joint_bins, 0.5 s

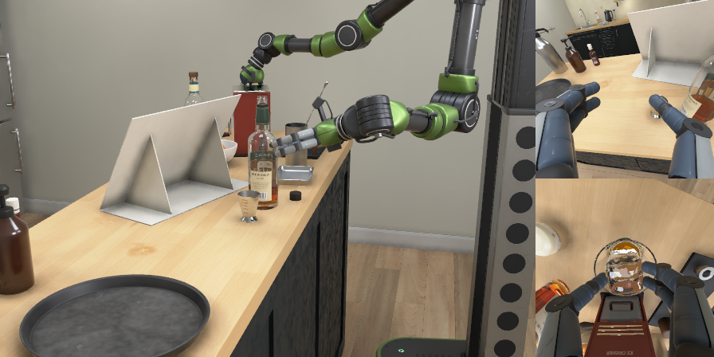R joints 29 46 43 30 -60 129, 709 -512 1049, 0 1 -100, -97 -23 0, 44, tips 0 -30 145, 12 30 146, -12 31 146. L joints 51 0 103 67 -99 11, 525 449 1127, 94 0 -33, -9 -96 -26, 68, tips 0 43 145, 12 -42 147, -12 -42 146. Torso joints 814. Base. Camera 414 1875 1491, 10 -95 -29, -100 -10 -1

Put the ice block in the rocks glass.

128 129 122 129 132 125 58 128 126 129 128 130 129 128 130 129 128 128 128 128 128 128 137 128 128 128 128 128 128 128 128 128 128 128 128 128
